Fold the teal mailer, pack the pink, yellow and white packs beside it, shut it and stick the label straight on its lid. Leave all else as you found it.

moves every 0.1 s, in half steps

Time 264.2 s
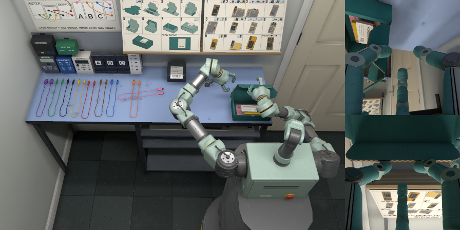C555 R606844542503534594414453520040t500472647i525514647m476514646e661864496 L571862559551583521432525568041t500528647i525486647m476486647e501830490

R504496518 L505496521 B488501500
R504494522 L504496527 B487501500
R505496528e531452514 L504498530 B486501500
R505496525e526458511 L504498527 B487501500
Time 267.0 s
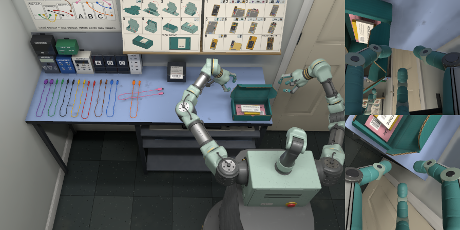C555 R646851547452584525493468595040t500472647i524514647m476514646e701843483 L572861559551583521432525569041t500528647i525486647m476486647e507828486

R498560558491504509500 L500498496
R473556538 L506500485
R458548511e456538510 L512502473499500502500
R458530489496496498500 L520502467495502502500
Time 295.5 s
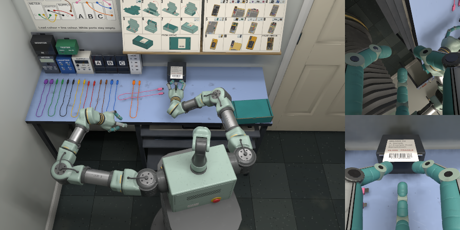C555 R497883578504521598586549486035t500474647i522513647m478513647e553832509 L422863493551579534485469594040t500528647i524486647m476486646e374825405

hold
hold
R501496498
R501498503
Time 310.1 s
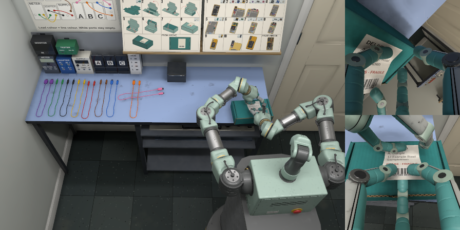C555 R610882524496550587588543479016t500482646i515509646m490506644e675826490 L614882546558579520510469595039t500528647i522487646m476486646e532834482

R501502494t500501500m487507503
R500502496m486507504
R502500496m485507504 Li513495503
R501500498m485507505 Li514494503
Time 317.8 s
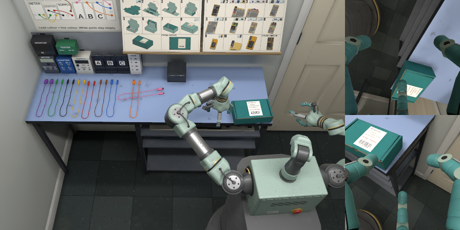C555 R660865510453550573586543526083t500450647i543525646m457525647e746819432 L551857500500600500420500560105t500560647i552470646m448470647e495796457

hold
hold
hold
hold
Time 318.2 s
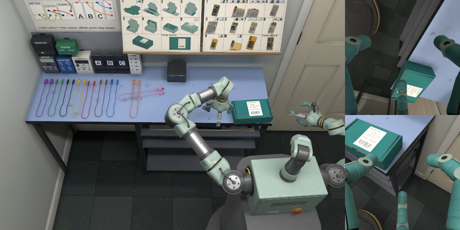C555 R660865510453550573586543526083t500450647i543525646m457525647e746819432 L551857500500600500420500560105t500560647i552470646m448470647e495796457

done
